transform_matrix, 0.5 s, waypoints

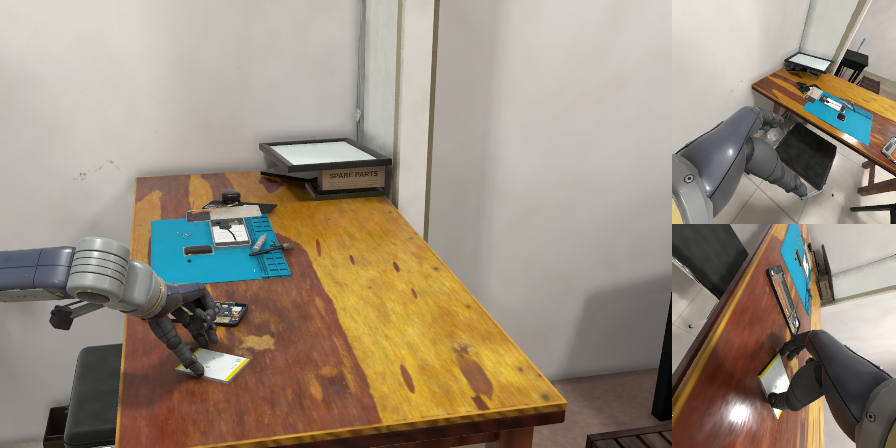R 350 -660 17, 30 -41 -86, 86 51 5, 62, tips 13 7 124, 24 85 126, 6 84 125, -10 40 66, -22 39 59. L 419 29 247, 5 -69 -72, -99 -12 5, 96, tips 15 12 123, 21 -106 124, 4 -106 125, -13 -107 122, -28 -104 102. Camera -388 -1362 583, 79 51 -35, 54 -84 1
right matrix: -0.419 0.858 0.298 0.350 0.755 0.511 -0.410 -0.660 -0.504 0.053 -0.862 0.017; gripper: 0.062; thumb: 0.013 0.007 0.124; index: 0.024 0.085 0.126; middle: 0.006 0.084 0.125; ring: -0.010 0.040 0.066; little: -0.022 0.039 0.059
left matrix: 0.121 -0.992 0.046 0.419 -0.712 -0.119 -0.692 0.029 0.691 0.051 -0.721 0.247; gripper: 0.096; thumb: 0.015 0.012 0.123; index: 0.021 -0.106 0.124; middle: 0.004 -0.106 0.125; ring: -0.013 -0.107 0.122; little: -0.028 -0.104 0.102

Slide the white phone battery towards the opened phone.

right matrix: -0.524 0.777 0.349 0.322 0.691 0.627 -0.359 -0.570 -0.498 0.053 -0.866 0.014; gripper: 0.060; thumb: 0.018 0.009 0.124; index: 0.025 0.084 0.125; little: -0.021 0.039 0.060
left matrix: 0.120 -0.992 0.047 0.420 -0.711 -0.119 -0.693 0.029 0.693 0.050 -0.720 0.247
